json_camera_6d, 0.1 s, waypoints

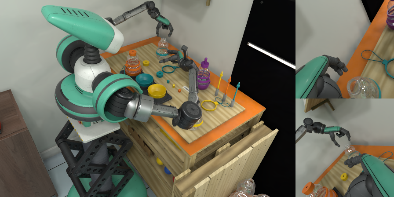R 101 -243 1434, -85 -4 52, 43 -60 68, 96, tips 15 -13 123, 24 105 125, 7 106 125, -10 41 66, -21 39 59. L 109 -435 1679, -2 75 66, -100 3 -6, 62, tips 15 -8 124, 24 -85 125, 6 -85 126, -10 -40 65, -22 -39 59. Base. Camera 1848, 2 -75 -66
{"right": {"position": [0.101, -0.243, 1.434], "rotation": [-0.284, -0.803, -0.524, 0.435, -0.595, 0.676], "gripper": 0.096, "thumb": [0.015, -0.013, 0.123], "index": [0.024, 0.105, 0.125], "middle": [0.007, 0.106, 0.125], "ring": [-0.010, 0.041, 0.066], "little": [-0.021, 0.039, 0.059]}, "left": {"position": [0.109, -0.435, 1.679], "rotation": [0.065, 0.657, -0.751, -0.998, 0.030, -0.060], "gripper": 0.062, "thumb": [0.015, -0.008, 0.124], "index": [0.024, -0.085, 0.125], "middle": [0.006, -0.085, 0.126], "ring": [-0.010, -0.040, 0.065], "little": [-0.022, -0.039, 0.059]}, "base": [0.000, 0.000, 0.000]}

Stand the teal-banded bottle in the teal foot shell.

{"right": {"position": [0.101, -0.243, 1.434], "rotation": [-0.279, -0.810, -0.516, 0.447, -0.586, 0.677], "gripper": 0.096, "thumb": [0.015, -0.013, 0.123], "index": [0.024, 0.106, 0.125], "middle": [0.007, 0.106, 0.125], "ring": [-0.010, 0.040, 0.065], "little": [-0.021, 0.040, 0.059]}, "left": {"position": [0.108, -0.429, 1.685], "rotation": [0.065, 0.658, -0.751, -0.998, 0.030, -0.061], "gripper": 0.060, "thumb": [0.015, -0.010, 0.124], "index": [0.024, -0.083, 0.125], "middle": [0.006, -0.084, 0.125], "ring": [-0.010, -0.040, 0.065], "little": [-0.022, -0.039, 0.059]}, "base": [0.000, 0.000, 0.000]}
